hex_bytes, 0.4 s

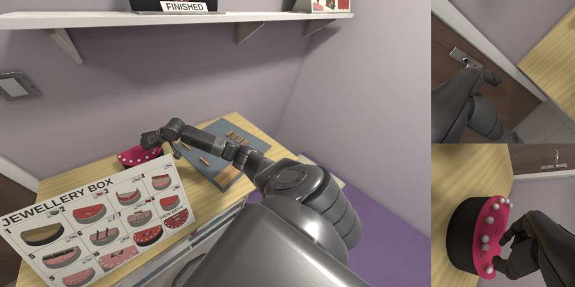R -296 509 494, -28 76 59, -90 0 -44, 10, tips 15 28 123, 15 62 125, 6 43 74, -10 40 66, -21 39 59. L -735 348 83, 1 100 -1, 35 -1 -94, 96, tips 15 13 123, 23 -104 125, 6 -106 126, -10 -40 66, -21 -39 59. Base. Head -47 43. Camera 629, 1 70 72, 100 -2 0

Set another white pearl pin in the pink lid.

81B802817800800800FFF7F979482F7EF88983080180681D7F48048087FE7FC80A800800800800800800000800800800800800800800800800800800800800800800800800800800800
